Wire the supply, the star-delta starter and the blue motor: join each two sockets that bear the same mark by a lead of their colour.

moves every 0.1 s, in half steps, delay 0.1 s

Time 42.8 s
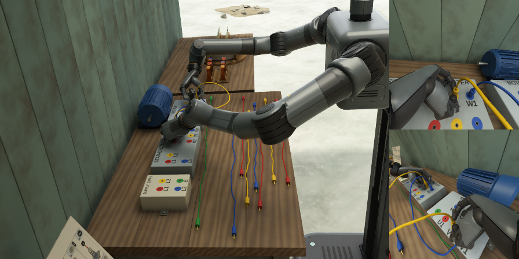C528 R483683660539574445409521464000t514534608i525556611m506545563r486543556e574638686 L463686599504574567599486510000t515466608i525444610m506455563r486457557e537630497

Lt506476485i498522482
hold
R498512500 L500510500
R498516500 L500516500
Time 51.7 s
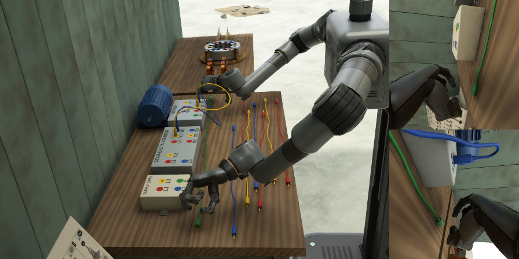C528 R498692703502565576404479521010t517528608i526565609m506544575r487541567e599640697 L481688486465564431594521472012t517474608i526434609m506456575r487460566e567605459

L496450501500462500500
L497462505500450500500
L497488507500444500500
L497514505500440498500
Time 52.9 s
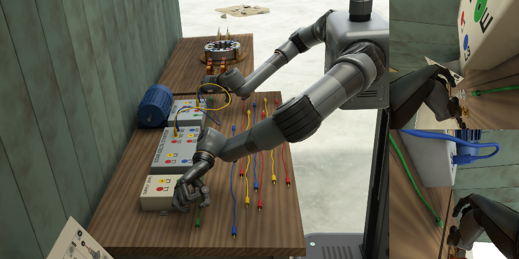C528 R498692703502565576404479521010t517528608i526565609m506544575r487541567e599640697 L481688487521565427588521543012t517474608i526434609m506456575r487460566e548617474

L504452501500538500500
L506462501500550500500
L506488499500556500500
R502500500 L506514499500558500500
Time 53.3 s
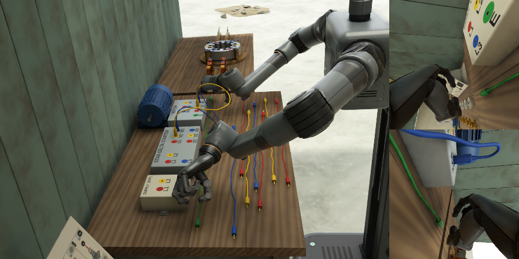C528 R498692703503565576404479521010t517528608i526565609m506544575r487541567e599640697 L481681487503564424596521521012t517474608i526434609m506456575r487460566e555610467

L504532499500558500500e550478468
L505536497500548500500e538484479
L505532497500536500500
L504520499500520500500
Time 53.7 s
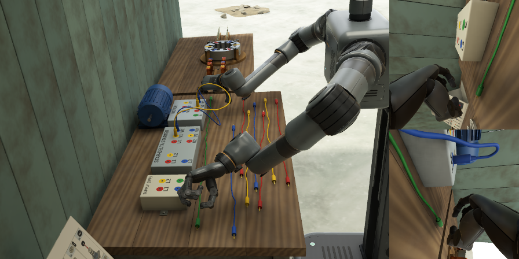C528 R498692703502565576404479521010t517528608i526565609m506544575r487541567e599640697 L481685487472564428596521481012t517474608i526434609m506456575r487460566e565605460

hold
hold
hold
hold
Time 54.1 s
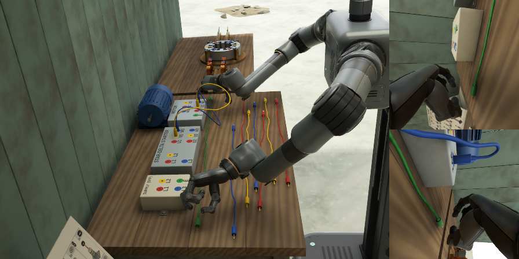C528 R498692703502565576404479521010t517528608i526565609m506544575r487541567e599640697 L481688487466564431594521473012t517474608i526434609m506456575r487460566e567605459

hold
L500498498
L501498498
hold
R500500498
hold
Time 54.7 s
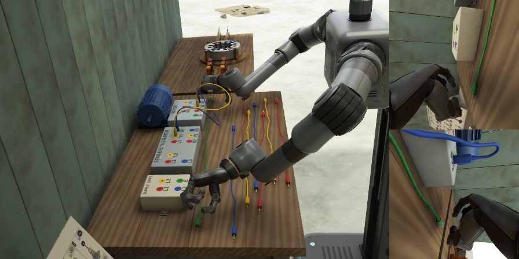C528 R498692703503565576404479521010t517528608i526565609m506544575r487541567e599640697 L482688487466564431594521473012t517474608i526434609m506456575r487460566e568605459

hold
L498472500500482500500
L494448501500462500500
R500500502 L493460506502450500500
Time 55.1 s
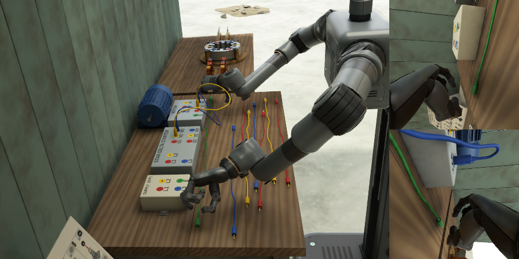C528 R498692703502564576404479521010t517528608i526565609m506544575r487541567e599640697 L482686486469564429595521478012t517474608i526434609m506456575r487460566e567605459

L496486507500444498500
L495512505500440498500e431536549
L497530503500442500500e433542555
R500500500 L497534503498452500500
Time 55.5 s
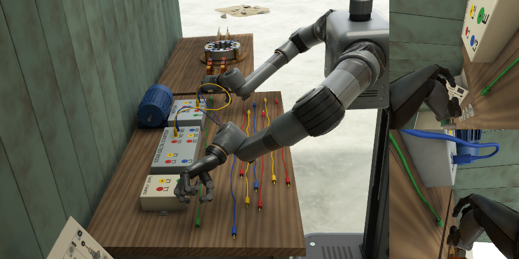C528 R498692703502565576404479521010t517528608i526565609m506544575r487541567e599640697 L482682487500565424596521518012t517474608i526434609m506456575r487460566e556610467

R500500500 L498528500498464500500
L500514500500480500500
hold
hold
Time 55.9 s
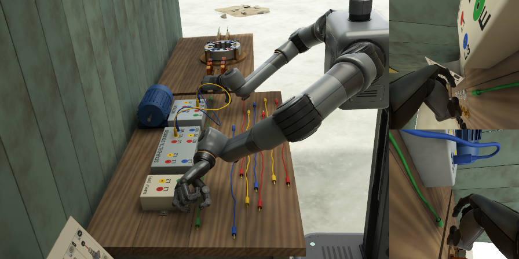C528 R498692703503565576404479521010t517528608i526565609m506544575r487541567e599640697 L482687487521564426588521543012t517474608i526434609m506456575r487460566e548617474

L502500500500500500500
L500496500500502500500
L500474500500518500500
L502454501500538500500
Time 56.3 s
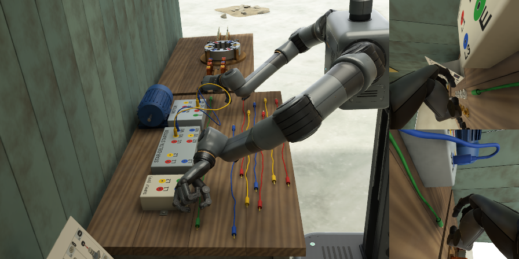C528 R498692703502565576404479521010t517528608i526565609m506544575r487541567e599640697 L482687487521564426588521543012t517474608i526434609m506456575r487460566e548617474

L506464501500550500500
L506488501500556500500
L504516499500558500500
R500500500 L504532499500558500500
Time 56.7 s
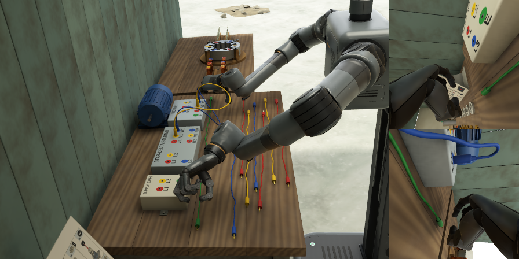C528 R498692703502565576404479521010t517528608i526565609m506544575r487541567e599640697 L482680487494564423597521510012t517474608i526434609m506456575r487460566e558608465

L504536499500548500500e538482477
L506532499502536500500
L503518497502520500500
L501508498
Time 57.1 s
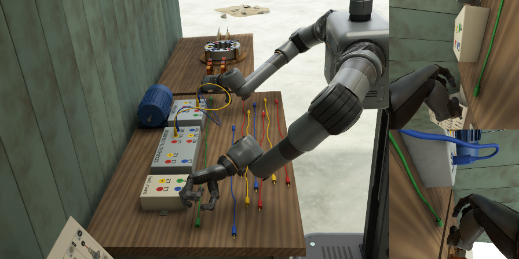C528 R498692703502565576404479521010t517528608i526565609m506544575r487541567e599640697 L481687487467564430595521475012t517474608i526434609m506456575r487460566e566605460

hold
hold
R500502500 L498502500
R500506500 L498506500500498500500
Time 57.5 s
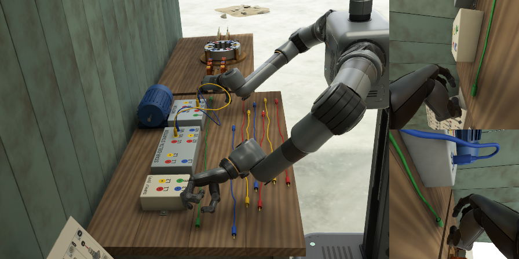C528 R498692703503565576404479521010t517528608i526565609m506544575r487541567e599640697 L481688487466564432594521472012t517474608i526434609m506456575r487460566e567605459

R500512500 L496514501500496500500
R500518500 L494522501500494500500
R500524500 L496530501
R500528500e495506495 L496536499500496500500
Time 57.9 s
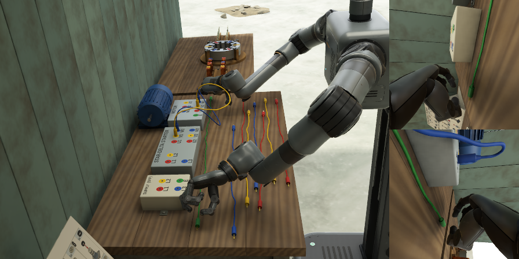C528 R498695703503565576404479521010t517528608i526565609m506544575r487541567e599641697 L481691487468564431595521475012t517474608i526434609m506456575r487460566e565607460

R500526498 L500536498
R498524499 L502534500
R500522498 L502526500
R502516500 L500518500
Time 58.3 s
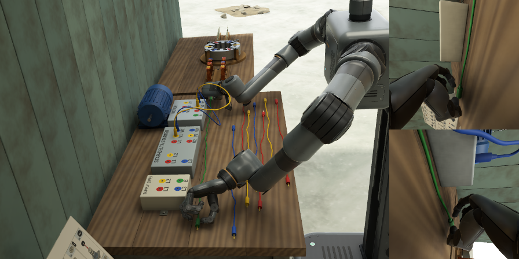C528 R498700703502565576404479521010t517528608i526565609m506544575r487541567e598643695 L480699487469564430595521477012t517474608i526434609m506456575r487460566e562612462

L500510502
hold
R500506502 L498504500
Rt502499501 Lt502500500
Rt502501501i500497501 Lt502497500i500503500
R500502502t501503500i499495500 L498500500t502495500i500505500
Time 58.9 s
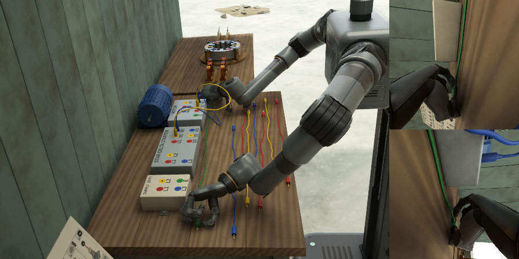C528 R498702703502565576404479521009t516529607i526565609m506544575r487541567e598644695 L480701487469564430595521477012t516474607i526434609m506456575r487460566e561614463

R500500502 L498498500
R500500502t501503500i500495500 L500498500t501497500i500505500
Ri499495500 Li500505500
Rt500502500i499495500 Lt500499500i500505500
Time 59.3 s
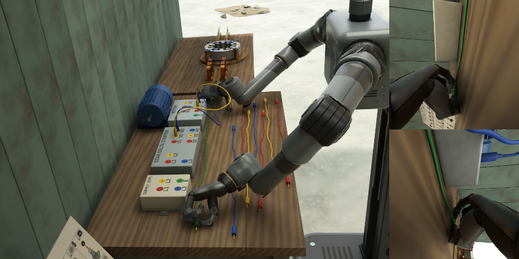C528 R498702703502565576404479521004t517532607i525560609m506544575r487541567e598644695 L480701487469564430595521477004t518469607i525439609m506456575r487460566e561614463

Rt500502500i500495500 Lt500498500i500505500
Rt500500499i500499499 Lt500502500i500501500
Rt501503498i500496497m500500498r500500498 Lt500499499i500502499m500500499r500500499
Rt501506497i499494496m500500497r500500497 Lt501495497i500504497m500500497r500500497
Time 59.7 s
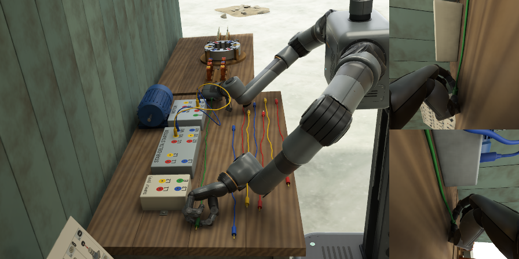C528 R498701703502565576404479521002t517532607i525557609m506544575r487541567e598644695 L480700487469564430595521477003t517469608i525443609m506456575r487460566e561613463

Rt501507497i499493496 Lt501493497i500506496
R500500498t501508497i499492496m500500497r500500497 Lm500500497r500500497
Rm500500497r500500497 Lt501495499i500504499m500500497r500500497
Rt501505499i499494498m500500497 L500498500t501497500i500502500m500500497r500500497
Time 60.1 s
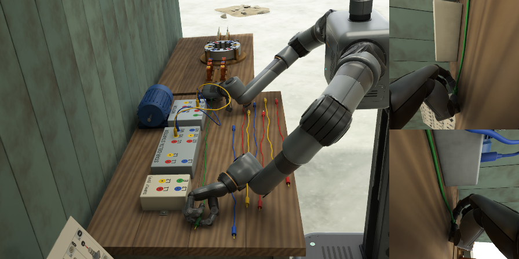C528 R498701703503565576404479521000t517533607i525557609m506544571r487541563e598644695 L480700487469564430595521477001t517468607i525444608m506456571r487460563e561613463

Rt501502500i500496499m500500497r500500497 Lt501497499m500500497r500500497
R500496500t502505498i500494496m500500497 L500496500t501494498i499505498m500500497r500499498
R500486502t502511495i499489493m500500497r500501498 L500492500t501490495i499509495m500500497r500499498
R498466500494500501500t502512494i499488492m500500497r500501498 L498482500508500498500t502489495m500500497r500499498
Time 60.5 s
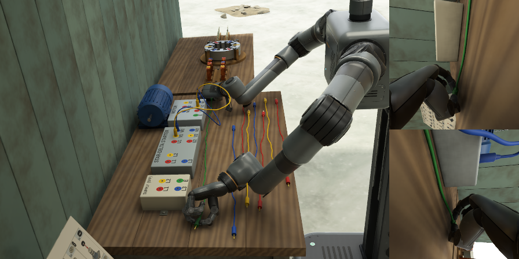C528 R498701703502565576404479521001t517533607i525556609m506544567r487541560e598644695 L480700487469564430595521477001t517467607i525444609m506456567r487459560e562613463

R498444499484500502500t502511496i499490494r500501498 L498470500515500494500t502488495i499511494r500499498
R498420490473498500500m500501498r500501498e515448527 L499456502523498493500t503488495m500499498
R496396484467498501500t503511495i499488493e515436529 L496444509530498489500r500499499
R495378477464500502500t503511495r500501499e512436524 L493434516534498488500r500499499
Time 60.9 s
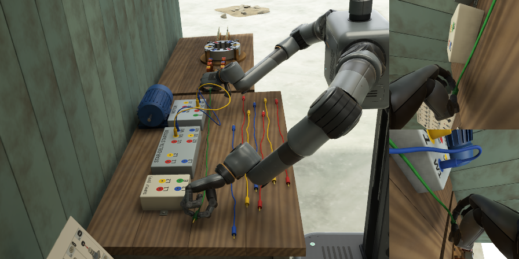C528 R498687701501575566404482523000t516534607i525557609m506544565r487542557e601637699 L480693488473575439596519480001t516467607i525444609m506456564r487458558e565608460

R492376467463500500500t503514493i499486490m500500499e504442518 L490430521536498487500
R488376456463500500500t504516492i499484489e493448512 L489432525537498489500m500500499
R486384448463500500500t504518490i499482487 L489438531537498489500t504487494i499512493
R484402440463498500500t505520489i499480485 L486448536534498488500t504488494i499511493
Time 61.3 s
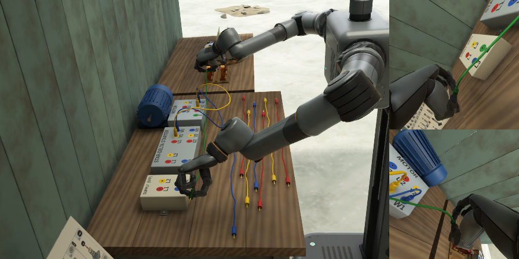C528 R495661692500590543405487527000t516534607i525556609m506545564r486543557e602624703 L478679494481590462598515486001t516467607i525444609m506455564r486457557e573597457

R482424430464498502500t505523487i498478483 L485458541534498488500
R480450424464500502500t505519490i499481486m500501499r500500499 L484470545536498487500
R478470423461500501500t504515492i499485489m500501498r500501498 L482482547536498487500
R478486423461500501500t503510495i499488492 L484494547534498488500
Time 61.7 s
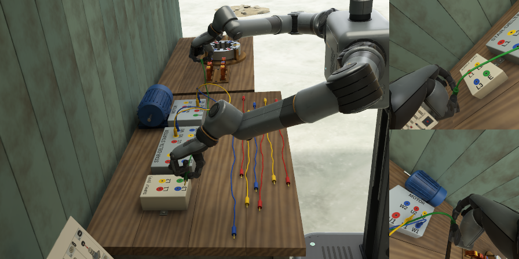C528 R491646676498599516404494529000t516534607i525556610m506545563r486543556e595622702 L475670504490599487599509490001t516467608i525444609m506455563r486457557e574593458

R479496421463500500500i499489492 L484498545535498490500
R480500424464498502500m500500501r500500501 L484498545537498489500
R481500428464498502500 L485500541534498488500e478496511
R483502434464500502500e482524484 L486502538534498488500
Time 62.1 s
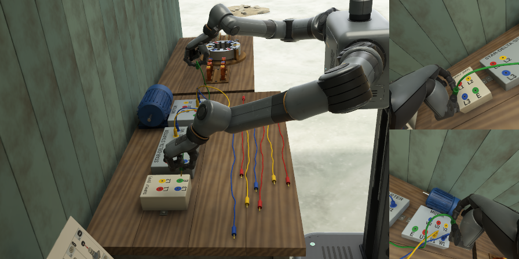C528 R486645658497599488404501529001t516534607i525556609m506546562r486544555e587629698 L472670515500599514600501493001t516467608i525444609m506455563r486457557e570593459

R485502444464500502500 L487502534535496490500
R487510454462498503500 L490506527535496490500
R489524461462500503500r500499500 L490510521534498488500
R491544471463500500500 L493518516534498488500
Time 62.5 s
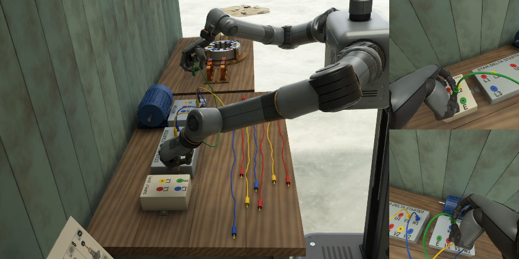C528 R483646645496592460404507527001t516534607i525556609m506546563r486544556e585635694 L470671523508592539600494494001t516467608i525444609m506455563r486457557e565593462

R493564479466498502500 L494524512534498488500
R497582486470500503500 L496526507529498491500
R499594494478500501500 L499526502521498493500t504487494i499512493
R502590500486500501500 L502524500513500495500t504488494i499511493
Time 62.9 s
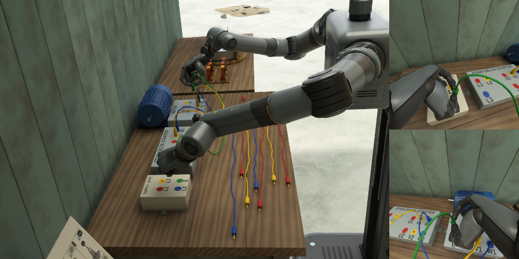C528 R481661640495579439404513524001t516534607i525556609m506546563r486543556e590646691 L469676526514580559599487493001t516467608i525444609m506455563r486457557e562597463

R500578502t504512494i499487491 L502520500506500499500
R500558500t505515493i499485489 L500514500
R502538500t504512494i499487490 L500508500
R502520500t503510495i499489492 L502504500
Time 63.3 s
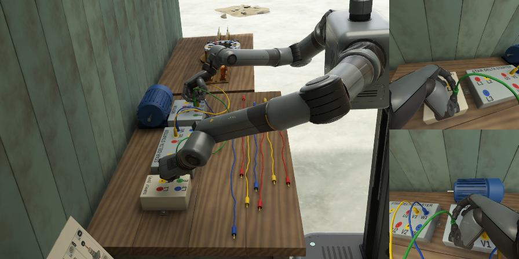C528 R482677639495577436404513524001t517534607i525556609m506546563r486543556e594653688 L469680526515577562599486493001t516467608i525444609m506455563r486457557e561601463

R500506500
hold
L500500500
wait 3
R502498500
R502496500
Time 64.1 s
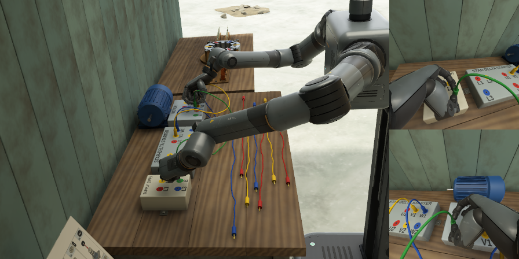C528 R482678639495577436404513524001t517533607i525556609m506546563r486543556e595653687 L469680526515577562599486493001t516467608i525444609m506455563r486457557e561601463

R500498500
hold
hold
R500506498498500499500 L500506500504500501500
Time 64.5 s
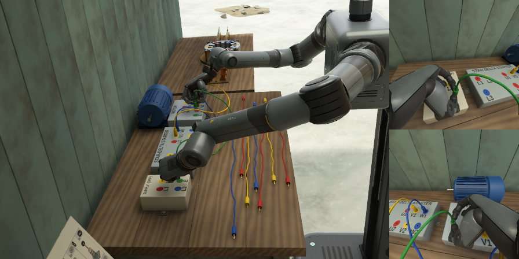C528 R482678639495577436404513524001t517533607i525556609m506546563r486543556e595653687 L469680526515577562599486493001t516467608i525444609m506455563r486457557e561601463

R498510499496498499500 L500512498509500502500
R498510499 L500512498509500504500
R498508499498500500500 L500508498
R500508500 L500506500502500501500
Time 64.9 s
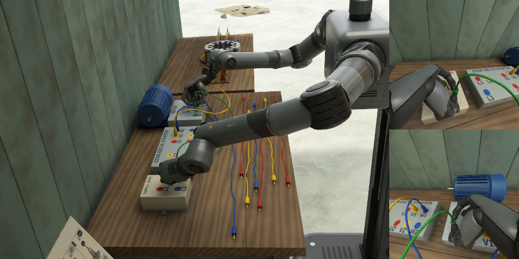C528 R481680639496575434404514523001t517533607i525556609m506546563r486543556e595654687 L469682526514574566599489492001t516467608i525444609m506455563r486457557e561604463

R500508500 L500508502
R500510500 L500508502
R500508500 L500508500
hold
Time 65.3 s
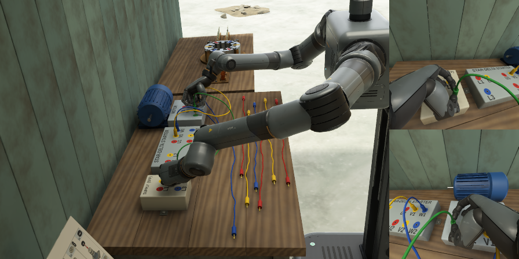C528 R481682639496575434404514523001t517533607i525556609m506546563r486543556e595654686 L469684527514573567599489492001t516467608i525444609m506455563r486457557e561605463

R502502500
hold
L500500500
R500500498 L500500498
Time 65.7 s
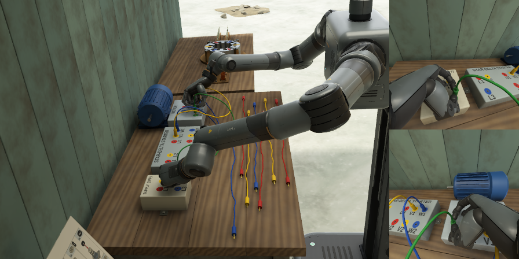C528 R481682639495575434404514523001t517533607i525556609m506546563r486543556e595655686 L469684527513573567599489492001t516467608i525444609m506455563r486457557e561606463

Lt505488494
hold
hold
hold
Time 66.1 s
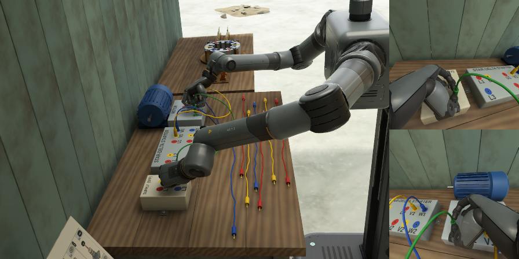C528 R481682639495575434404514523001t517533607i525556609m506546563r486543556e595655686 L469684526514573567599489492001t517467608i525444609m506455563r486457557e561606463

Rt504510496
hold
R500502500 L502500500
R500504500 L502504501
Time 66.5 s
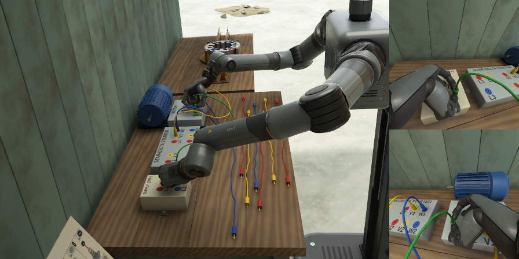C528 R481682639495575434404514523002t517533607i525556609m506546563r486543556e595655686 L469684526513573567599489492001t517467608i525444609m506455563r486457557e561606463

R502508500 L502508501
R502510501t503512495i499488492 L501510504
R500512502t504514493i499486490 L500512502t503485493i499513492
R500514502t504517492i499484489 L500512500t503483491i499515490
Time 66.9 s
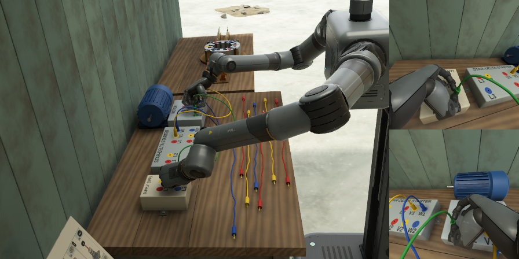C528 R481683639495575434404514523002t518533608i525556609m506546563r486543556e595655686 L469685527513573567599489492001t519467608i525444609m506455563r486457557e560606463

R500514500t505519490i499482487 L500512502t503480489i499517488
Rt505521488i499480485 Lt504478487i499519486
Rt505524486i499479483 Lt504476485i498521484
Lt505475485
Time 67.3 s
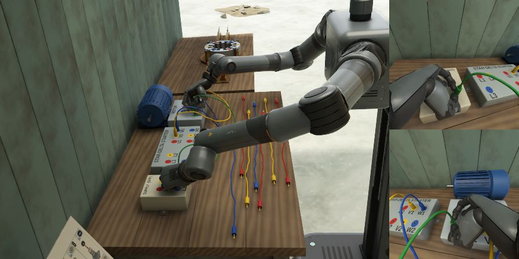C528 R481684639495575434404514523002t518533608i525556609m506546563r486543556e595655686 L469686526513573567599489492001t518467608i525444609m506455563r486457557e560607463

hold
Lt505475484
hold
hold
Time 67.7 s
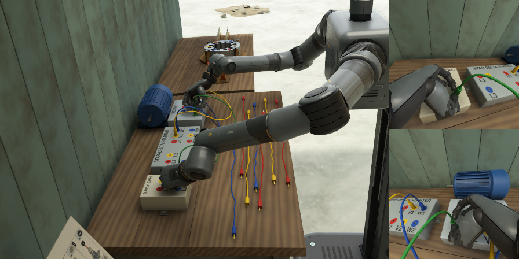C528 R481684639495575434404514523001t517533608i525556609m506546563r486543556e595655686 L469686526513573567599489492001t518467608i525445609m506455563r486457557e560607463

hold
hold
hold
hold
R500512502 L500504500t503486493i499512493
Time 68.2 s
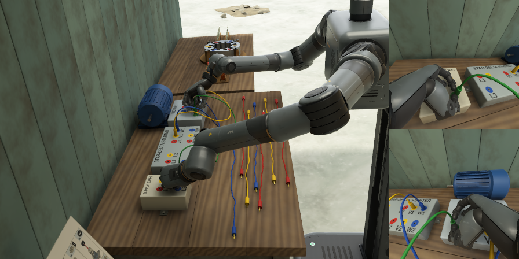C528 R481684639495575434404514523001t517533608i525556609m506546563r486543556e595655686 L469686526513573567599489492001t518467608i525445609m506455563r486457557e560607463

R500518502 L500498500t500501500i500501500
R500524500 L500488500498500499500i500499500
R502528500 L499478502495500497500t500502500i500498500e497472503
R502526500 L499470502493500497500t500503500i500497500
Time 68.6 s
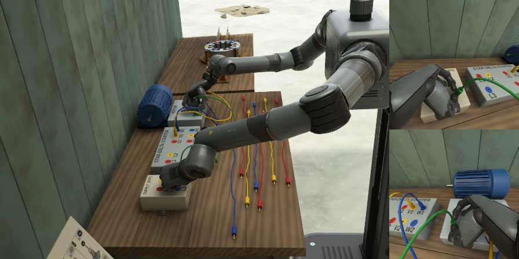C528 R481685639495575435404513523001t517533608i525556609m506546563r486543556e595656686 L469685526514574566599488492001t517468608i525444609m506455563r486457557e560606463

L499470502491500498500t500503500i500495500m500501503r500501503
L499482502t500501500m500500506r500502506
Lm500499507r500502507
L496502501500500498500t500499499m500500506r500501506
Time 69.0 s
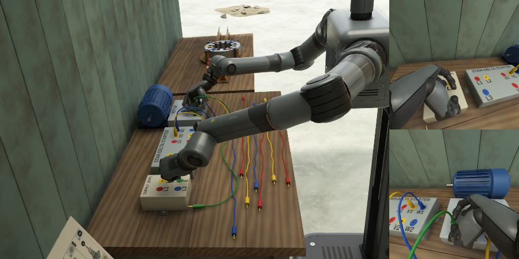C528 R481686639494575435404513523002t517533607i525556609m506546563r486543556e595655685 L470679526515577563599487493006t517470608i525440609m506456567r487459561e560600463

Lm500500505r500500504
Lm500501504
Lt500499500
Lm500500502r500500501
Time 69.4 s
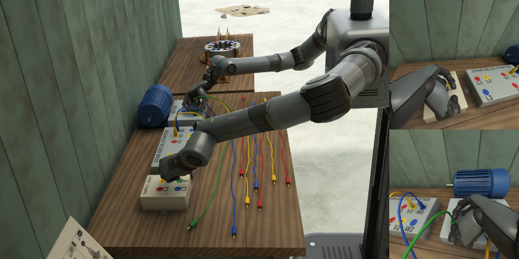C528 R481686639494575435404513523002t517533607i525556609m506546563r486543556e595655685 L470680526515577563599487493005t517469607i525439609m506456574r487459566e560600464

L497504503m500500501
L493504504
L493504504
hold
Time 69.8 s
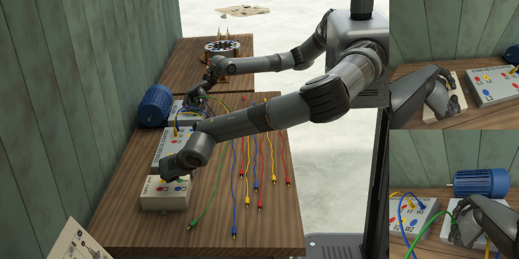C528 R481686639494575435404513523002t517533607i525556609m506546563r486543556e595655685 L469680527515577563599487493004t517469608i525439609m506456575r487459567e560600464

hold
hold
R500510500
R500502500 L497502503
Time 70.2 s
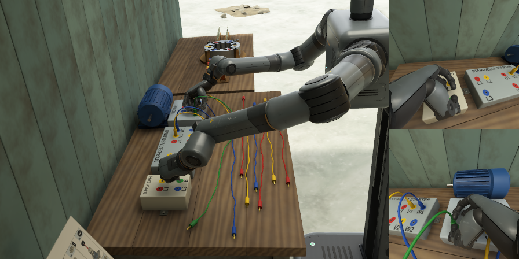C528 R481686639495575434404513523001t517533607i525556609m506546563r486543556e595655685 L469680527515577563599487493004t517469608i525439609m506456575r487459567e560600464

R500498498
hold
hold
R500496498t505520489i499482487
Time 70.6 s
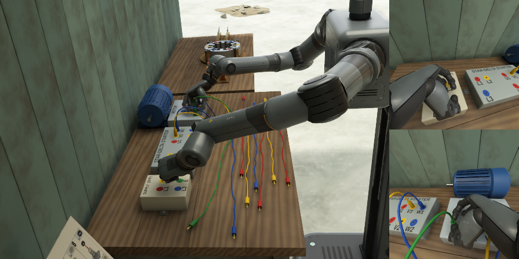C528 R481686639495575434404514523001t517533608i525556609m506546563r486543556e595655685 L469680527515577562599486493004t517469608i525439609m506456575r487459567e560600464

Rt505516491i499485490m500500499r500501499
R500498500t504512494i499488493
Rt505514492i499486490
Rt503510495i499491494
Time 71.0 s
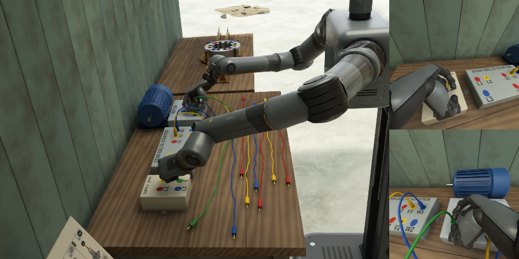C528 R481685639495575434404514523001t517533608i525556609m506546562r486544555e595655685 L469680527515577562599486493004t517469608i525439609m506456575r487459567e560600464

R500500498t500502499i500498499m500500501 L500500498
Rt500499500i500501500 L500500500
Rt500498500i500502500
Rt500497500i500502500
Rt500497500i500503500 L500500498
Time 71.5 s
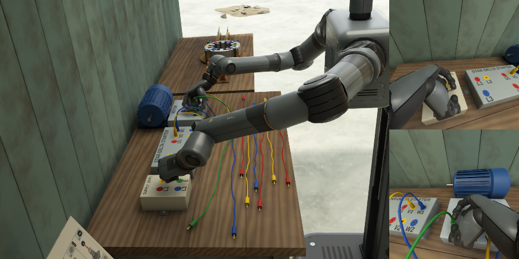C528 R481685639495575434404514523004t516532608i525558609m506546563r486544555e595655685 L469680527515577562599486493004t517469608i525439609m506456575r487459567e560600464

Rt501493500i501507500m500499503r500498503
Rt501495500m500500506r500499505
Rt501499500m500500506r500497507
Rm500500506r500498507
